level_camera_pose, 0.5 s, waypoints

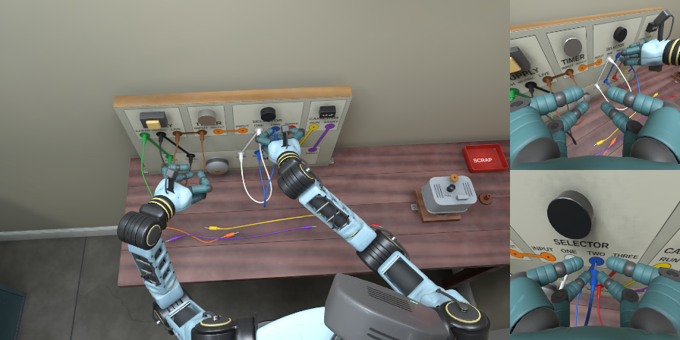R 61 922 594, -16 44 89, 98 0 18, 25, tips 19 -21 109, 19 21 110, -19 9 131, -19 -12 132. L -145 856 434, 41 43 81, 89 0 -45, 25, tips 19 20 109, 19 -21 109, -19 -17 131, -19 17 131. Base. Camera 1996, 0 89 46, 100 0 0
R515731399484544589598500518025t500500500i500500500m500500500r500500500 L464714359541543581589500455025t500500500i500500500m500500500r500500500 B500500500

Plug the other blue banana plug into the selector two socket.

R515731400484543589598500518025m500491496r500509497 Lt500499499m500499500r500500499
